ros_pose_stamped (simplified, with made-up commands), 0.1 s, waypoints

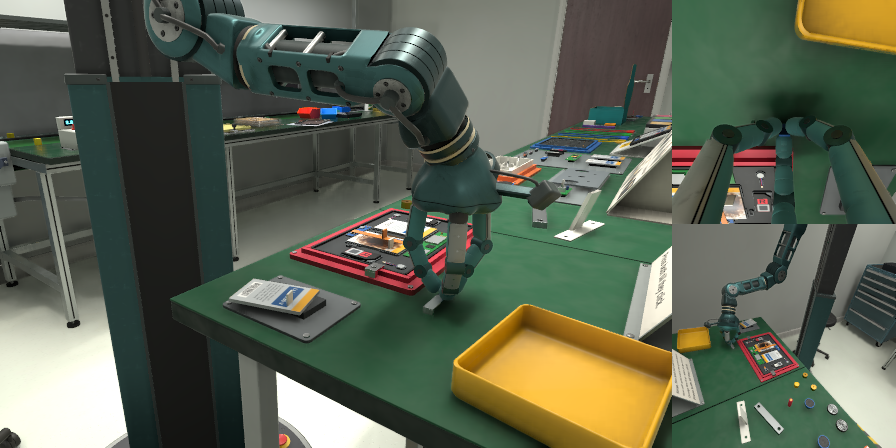R 334 332 824, 0 0 -100, 11 -99 0, 8, tips 0 -12 152, 10 6 152, -12 7 153. Base. Camera 753 66 1054, -91 28 -31, 30 95 0
pose: {position: {x: 0.3337, y: 0.3321, z: 0.8244}, orientation: {x: 0.998, y: 0.056, z: 0.001, w: 0.001}}
gripper: {position: 0.0077}
thumb: {thumb_x: 0.0000, thumb_y: -0.0117, thumb_z: 0.1523}
index: {index_x: 0.0099, index_y: 0.0057, index_z: 0.1523}
middle: {middle_x: -0.0116, middle_y: 0.0067, middle_z: 0.1529}
base: {forward: 0.0000, left: 0.0000, turn_left: 0.000}

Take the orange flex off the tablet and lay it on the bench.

pose: {position: {x: 0.3328, y: 0.3319, z: 0.8353}, orientation: {x: 0.999, y: 0.052, z: -0.001, w: 0.000}}
gripper: {position: 0.0216}
thumb: {thumb_x: 0.0000, thumb_y: -0.0186, thumb_z: 0.1522}
index: {index_x: 0.0170, index_y: 0.0092, index_z: 0.1523}
middle: {middle_x: -0.0166, middle_y: 0.0097, middle_z: 0.1529}
base: {forward: 0.0008, left: 0.0000, turn_left: 0.000}
